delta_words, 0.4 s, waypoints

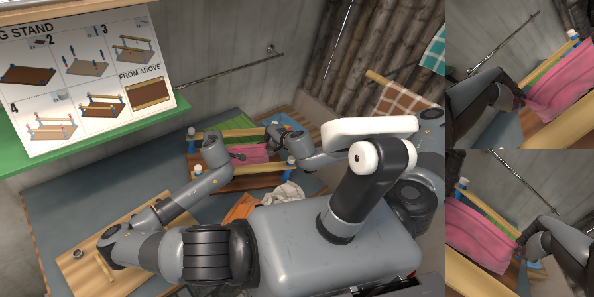R 222 770 794, -8 95 30, -27 -31 91, 0, tips 16 42 123, 24 50 125, 6 49 126, -13 47 121. L 22 773 752, -3 95 31, 7 31 -95, 0, tips 15 -42 124, 24 -52 125, 6 -47 124, -13 -47 121. Base. Camera 1730, 5 71 70, 100 -7 0

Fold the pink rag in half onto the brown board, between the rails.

R right 3 down 13 near 12 tipaway 0t506529485i498480490m500489494r500500500 L right 2 down 13 near 11 tipaway 0 open 1t506470485i498521490m500507496r500500500 B500500500
